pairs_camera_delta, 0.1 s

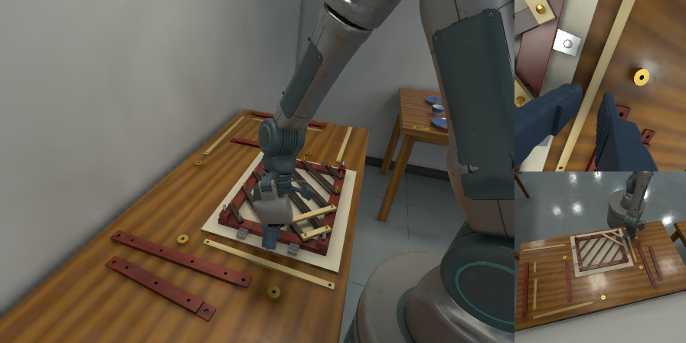R 29 164 657, -8 95 31, -28 28 -92, 22. Base. Camera 576, 2 -83 -56

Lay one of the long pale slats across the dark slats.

position x=-12 y=+26 z=+1 rotation rx=+0.2 ry=+4.3 rz=+3.4 | base forward=+0 left=+0 turn_left=+0.0
